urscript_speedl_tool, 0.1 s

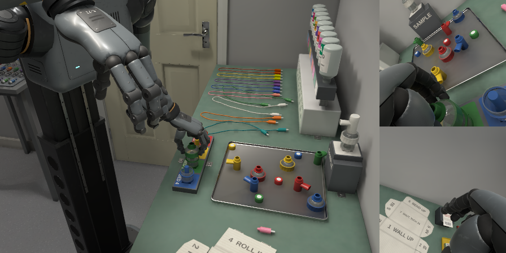R -98 222 423, 0 100 0, 79 0 -61, 96, tips 17 -13 122, 29 106 124, 6 107 125, -18 107 121. L -18 645 880, 1 100 4, -100 1 4, 40, tips 16 -19 123, 26 -75 124, 6 -76 124, -13 -42 57. Base. Camera 729, -2 53 85, 100 4 0

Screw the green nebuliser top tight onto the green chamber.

speedl(in_tool([0.000, 0.000, 0.000, 0.00, 0.00, 0.00]), a=5) # right
rq_move(0) # right
set_thumb([0.000, 0.000, 0.000]) # right
set_index([0.000, 0.000, 0.000]) # right
set_middle([0.000, 0.000, 0.000]) # right
set_ring([0.000, 0.000, 0.000]) # right
speedl(in_tool([0.008, 0.008, 0.008, 0.00, 0.00, 0.00]), a=5) # left
rq_move(189) # left
set_thumb([0.000, 0.000, 0.000]) # left
set_index([0.000, 0.000, 0.000]) # left
set_middle([0.000, 0.000, 0.000]) # left
set_ring([0.000, 0.000, 0.000]) # left
set_base([0.000, 0.000, 0.00])
